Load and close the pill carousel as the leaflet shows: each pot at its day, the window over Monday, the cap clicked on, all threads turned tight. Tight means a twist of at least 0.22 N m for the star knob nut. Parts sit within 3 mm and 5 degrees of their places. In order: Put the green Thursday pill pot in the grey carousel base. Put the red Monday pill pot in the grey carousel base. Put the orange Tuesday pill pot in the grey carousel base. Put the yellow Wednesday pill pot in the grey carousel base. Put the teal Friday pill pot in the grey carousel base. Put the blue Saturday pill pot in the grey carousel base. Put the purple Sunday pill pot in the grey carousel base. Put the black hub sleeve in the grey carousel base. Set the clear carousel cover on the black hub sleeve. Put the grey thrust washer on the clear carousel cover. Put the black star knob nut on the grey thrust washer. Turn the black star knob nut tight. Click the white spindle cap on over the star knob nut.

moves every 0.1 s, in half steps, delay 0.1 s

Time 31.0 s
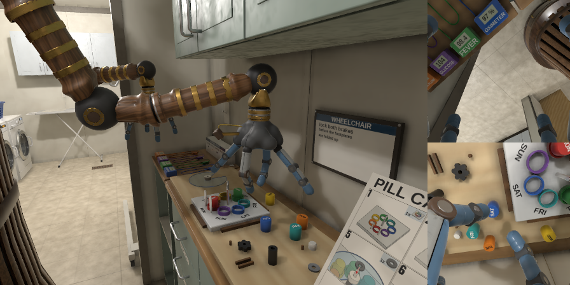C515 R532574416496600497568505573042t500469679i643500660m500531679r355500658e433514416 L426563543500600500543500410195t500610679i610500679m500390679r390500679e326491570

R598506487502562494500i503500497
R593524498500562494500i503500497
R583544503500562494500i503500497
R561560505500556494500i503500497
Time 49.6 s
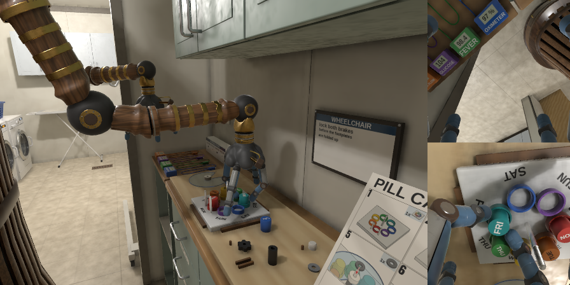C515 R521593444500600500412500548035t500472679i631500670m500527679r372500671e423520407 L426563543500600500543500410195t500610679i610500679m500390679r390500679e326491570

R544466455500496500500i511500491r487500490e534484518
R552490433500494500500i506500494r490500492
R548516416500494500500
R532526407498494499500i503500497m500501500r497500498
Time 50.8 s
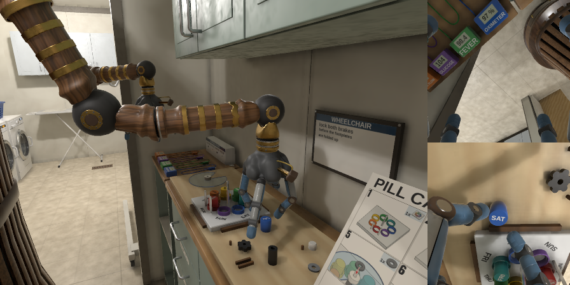C515 R533593414500600500409500542043t500468679i645500658m500531679r355500659e430519402 L426563543500600500543500410195t500610679i610500679m500390679r390500679e326491570

R496532499t500502500m500498500
R496532499t500508500m500492500
R499520497t500507500m500494500
R499510497t500503499i498500502m500494498r500500499
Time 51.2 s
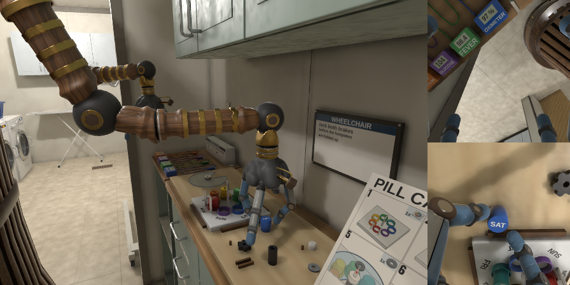C515 R533599415500600500409500542035t500473679i646500657m500528679r356500659e430519401 L426563543500600500543500410195t500610679i610500679m500390679r390500679e326491570

Rt500501500i501500500m500498500r498500498
Rt500504500m500496500r498500498
Rt500504501
R499496497t500499500m500498500
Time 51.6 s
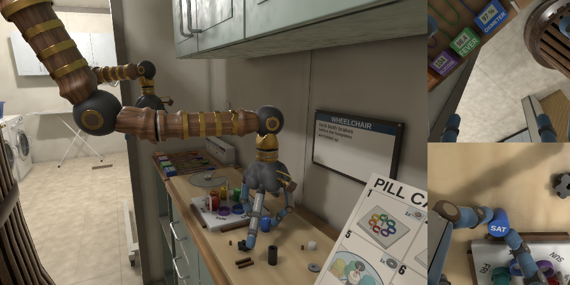C515 R533600415500600500409500542028t500476679i646500657m500524679r357500661e430519401 L426563543500600500543500410195t500610679i610500679m500390679r390500679e326491570

R496484500t500502498i499500501m500495497r497500498
R491470505t500506496i496500503m500491495r501500501
R477460519t500509496i492500507m500489494r506500505
R463458533i492500507r508500506
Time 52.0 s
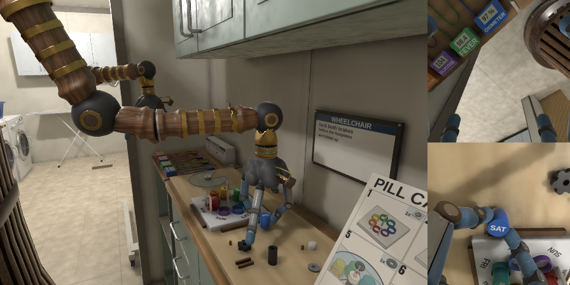C515 R532595416500600500409500542026t500476678i643500660m500522678r357500660e427520401 L427563543500600500543500410195t500610679i610500679m500390679r390500679e326491570

R450464549i492500506r509500507
R443474557i492500506r508500506
R446484556i492500505r508500505
R452496546i492500505r506500504e478506506
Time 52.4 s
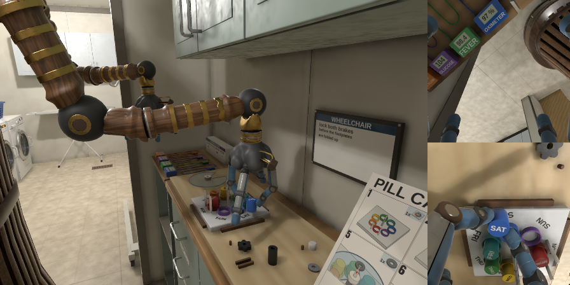C515 R521589427501600500409501542025t500477678i633500668m500522678r367500668e419523399 L426563543500600500543500410195t500610679i610500679m500390679r390500679e326491570

R466506532
R481512516i493500504r505500503
R493510506
Ri494500503
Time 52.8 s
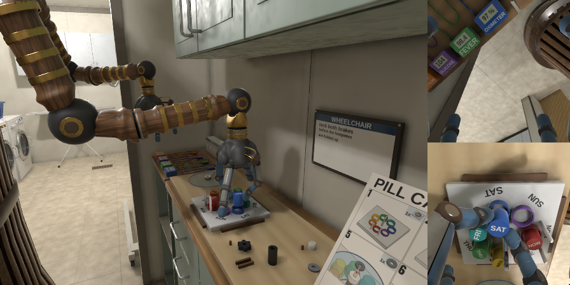C515 R515590433500600500409501542025t500477678i625500673m500522678r374500673e416524399 L426563543500600500543500410195t500610679i610500679m500390679r390500679e326491570

hold
Ri496500502r502500501
R499500497i496500502
R499508497
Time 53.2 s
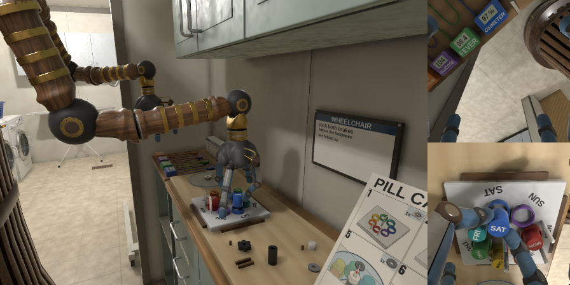C515 R515590434500600500409500542025t500477678i619500676m500522678r377500674e416524400 L426563543500600500543500410195t500610679i610500679m500390679r390500679e326491570

R501518498r502500501
R501520498
R499518497t500506497i499500500m500493497
R499512497t500502499m500497499r499500500
